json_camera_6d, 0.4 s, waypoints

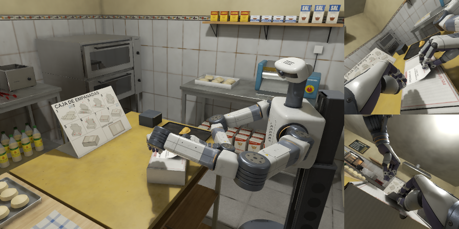R 28 168 1139, -88 38 29, -46 -85 -27, 0, tips 15 40 123, 22 50 125, 5 52 124, -12 49 121, -27 49 109. L -53 159 1076, -5 74 67, 14 67 -73, 0, tips 14 -43 124, 22 -52 126, 4 -52 125, -12 -51 122, -27 -53 110. Base. Camera 1568, 1 -93 -38
{"right": {"position": [0.028, 0.168, 1.139], "rotation": [-0.137, 0.373, -0.918, -0.459, -0.845, -0.274], "gripper": 0.000, "thumb": [0.015, 0.040, 0.123], "index": [0.022, 0.050, 0.125], "middle": [0.005, 0.052, 0.124], "ring": [-0.012, 0.049, 0.121], "little": [-0.027, 0.049, 0.109]}, "left": {"position": [-0.053, 0.159, 1.076], "rotation": [0.989, -0.052, 0.138, 0.137, 0.668, -0.732], "gripper": 0.000, "thumb": [0.014, -0.043, 0.124], "index": [0.022, -0.052, 0.126], "middle": [0.004, -0.052, 0.125], "ring": [-0.012, -0.051, 0.122], "little": [-0.027, -0.053, 0.110]}, "base": [0.000, 0.000, 0.000]}

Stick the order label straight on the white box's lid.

{"right": {"position": [0.027, 0.169, 1.137], "rotation": [-0.172, 0.371, -0.912, -0.456, -0.851, -0.260], "gripper": 0.000, "thumb": [0.015, 0.050, 0.120], "index": [0.020, 0.040, 0.121], "middle": [0.005, 0.047, 0.122], "ring": [-0.012, 0.048, 0.120], "little": [-0.027, 0.050, 0.109]}, "left": {"position": [-0.043, 0.157, 1.110], "rotation": [0.989, -0.051, 0.138, 0.137, 0.669, -0.730], "gripper": 0.000, "thumb": [0.015, -0.046, 0.123], "index": [0.021, -0.049, 0.124], "middle": [0.004, -0.052, 0.124], "ring": [-0.012, -0.051, 0.122], "little": [-0.027, -0.053, 0.110]}, "base": [0.000, 0.000, 0.000]}
